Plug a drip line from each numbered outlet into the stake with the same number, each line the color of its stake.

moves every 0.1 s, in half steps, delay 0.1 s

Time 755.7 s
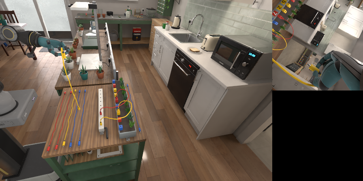C539 R422570391573534440564497577002t515528590i516547592m505537553e295564395

R506502481
R504500492
hold
hold
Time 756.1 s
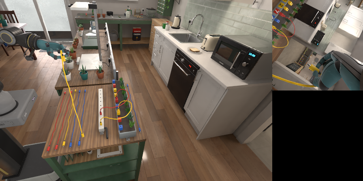C539 R424571387573533440564496577002t515528590i516547592m505537553e296564394

hold
hold
hold
R502502499
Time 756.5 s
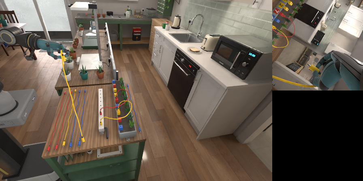C539 R424571387573533440564497577002t515528590i516547592m505537553e296564394

hold
hold
hold
hold
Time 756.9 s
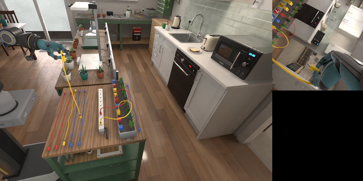C539 R424571387573533440564497577002t515528590i516547592m505537553e296564394

hold
hold
hold
hold
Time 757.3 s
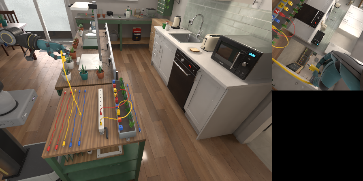C539 R424571387573533440564497577002t515528590i516547592m505537553e296564394

hold
hold
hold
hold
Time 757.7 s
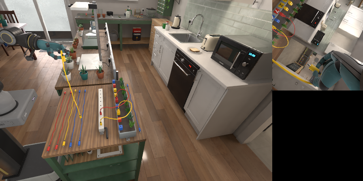C539 R424571387573533440564497577002t515528590i516547592m505537553e296564394

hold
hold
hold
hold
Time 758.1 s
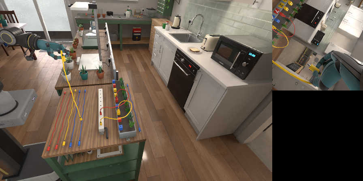C539 R424571387573533440564497577002t515528590i516547592m505537553e296564394

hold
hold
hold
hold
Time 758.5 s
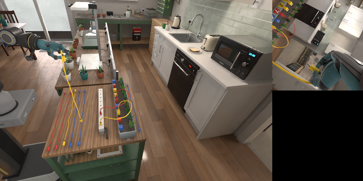C539 R424571387573533440564497577002t515528590i516547592m505537553e296564394

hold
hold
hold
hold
